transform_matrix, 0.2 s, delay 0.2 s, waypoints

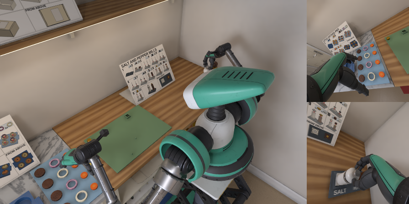R 433 -615 181, 0 0 -100, 92 -39 0, 33, tips 15 23 124, 24 71 125, 6 71 125, -10 41 66, -22 39 59. L 342 480 239, 0 0 -100, -96 -26 0, 96, tips 15 12 123, 21 -106 124, 4 -106 125, -13 -107 122, -28 -104 102. Base. Camera -231 654 1037, 52 -55 -65, -73 -69 0
right matrix: 0.387 0.922 -0.004 0.433 0.922 -0.387 -0.001 -0.615 -0.003 -0.004 -1.000 0.181; gripper: 0.033; thumb: 0.015 0.023 0.124; index: 0.024 0.071 0.125; middle: 0.006 0.071 0.125; ring: -0.010 0.041 0.066; little: -0.022 0.039 0.059
left matrix: 0.265 -0.964 0.001 0.342 -0.964 -0.265 -0.003 0.480 0.003 -0.001 -1.000 0.239; gripper: 0.096; thumb: 0.015 0.012 0.123; index: 0.021 -0.106 0.124; middle: 0.004 -0.106 0.125; ring: -0.013 -0.107 0.122; little: -0.028 -0.104 0.102
base: 0.000 0.000 0.000

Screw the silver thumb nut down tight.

right matrix: 0.387 0.922 -0.004 0.432 0.922 -0.387 -0.001 -0.614 -0.003 -0.004 -1.000 0.182; gripper: 0.002; thumb: 0.017 0.047 0.118; index: 0.023 0.056 0.122; middle: 0.006 0.056 0.122; ring: -0.010 0.041 0.063; little: -0.021 0.040 0.057
left matrix: 0.261 -0.965 -0.005 0.342 -0.965 -0.261 -0.006 0.481 0.004 0.006 -1.000 0.240
base: 0.000 -0.001 0.000
